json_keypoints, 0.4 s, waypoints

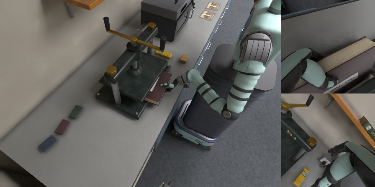R 398 79 459, 0 0 -100, 100 0 0, 81, tips 13 -10 103, 18 89 104, 3 90 105. L 365 346 65, 85 53 5, -4 -2 100, 34, tips 13 -19 104, 17 -65 105, 3 -66 106. Camera 173 946 894, 28 -49 -82, -87 -49 0
{"right": {"points": [397.9, 79.4, 579.4, 347.9, 79.3, 459.3, 448.5, 79.3, 459.5], "thumb": [12.6, -10.3, 103.3], "index": [17.8, 89.0, 104.3], "middle": [3.4, 89.6, 105.3]}, "left": {"points": [263.3, 282.0, 59.3, 363.5, 345.4, 92.3, 365.9, 346.5, 38.0], "thumb": [12.6, -18.8, 104.0], "index": [17.1, -65.3, 105.5], "middle": [2.5, -66.1, 105.8]}}

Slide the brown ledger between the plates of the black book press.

{"right": {"points": [397.8, 79.9, 579.2, 347.8, 79.7, 459.1, 448.4, 79.8, 459.3]}, "left": {"points": [267.0, 282.9, 61.8, 368.7, 345.9, 91.6, 369.5, 346.1, 35.3], "thumb": [13.0, -16.8, 104.9], "index": [16.1, -65.4, 105.4], "middle": [2.5, -67.6, 105.9]}}
